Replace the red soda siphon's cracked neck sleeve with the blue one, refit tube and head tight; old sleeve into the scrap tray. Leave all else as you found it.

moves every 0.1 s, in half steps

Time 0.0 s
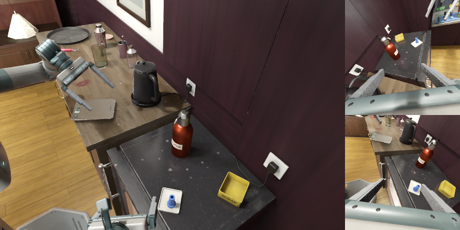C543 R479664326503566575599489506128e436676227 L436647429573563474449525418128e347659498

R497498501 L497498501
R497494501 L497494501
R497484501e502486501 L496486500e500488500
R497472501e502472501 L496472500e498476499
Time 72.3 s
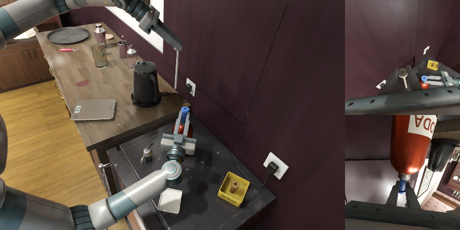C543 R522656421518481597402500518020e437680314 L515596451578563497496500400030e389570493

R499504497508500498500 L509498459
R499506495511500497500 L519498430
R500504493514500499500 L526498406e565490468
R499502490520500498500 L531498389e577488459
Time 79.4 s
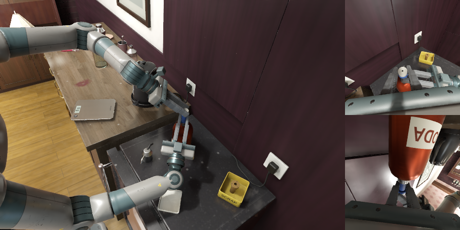C543 R522658419516461591402501518020e434679321 L524651418578563497496500400031e411602478

hold
R498498499500500500540
R498498499500500500540
R498498499500500500540
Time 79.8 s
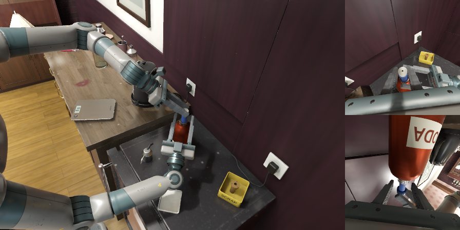C543 R522658419516461591402501518060e434679322 L524651417578563497496500400031e411602478

R499498497500500500540
R499496497500500500540
R499496497500500500535
hold
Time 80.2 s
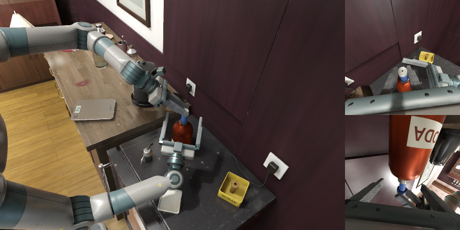C543 R522658419516461591402501518128e434679321 L524651417578563497496500400031e411602478

R497498498
R495500488
R492506470
R490514448496500500500
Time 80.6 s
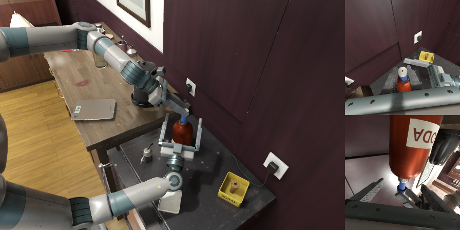C543 R522658418516461591402501518128e433680320 L524651418578563497496500400031e411602478

R489524434486498501500
R492530438474494501500
R496534451466492503500
R500532468459490504500e539502423 L499504497
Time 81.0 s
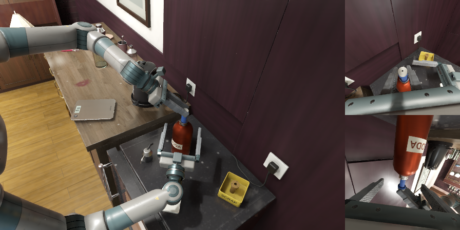C543 R520664407514476596401502515128e433683307 L524651417578563497496500400031e411602478

R500532479457490503500e549496431 L498516499
R502530485455490502500 L498526499
R502532485455490502500 L498534499
R503530483454490504500 L498534499
